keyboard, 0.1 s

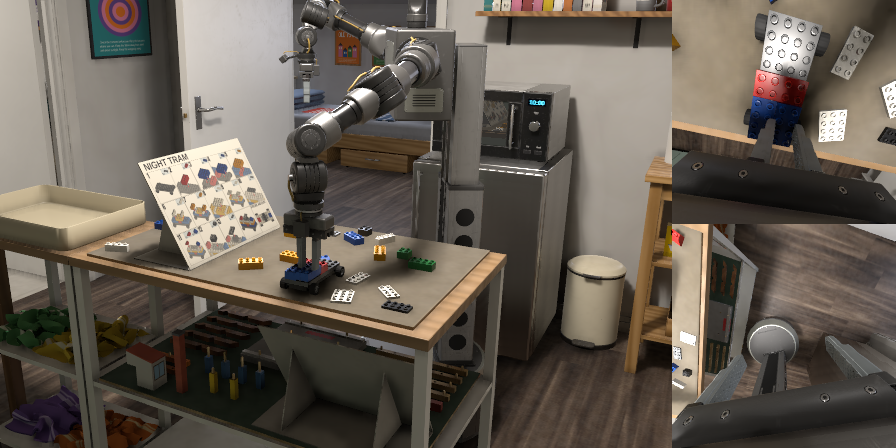R -103 286 2476, 0 100 0, -2 0 100, 110. L -62 560 1514, -1 100 0, 89 0 -46, 25. Base. Camera 637, 0 29 96, 100 0 0

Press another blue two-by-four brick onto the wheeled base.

L> x10
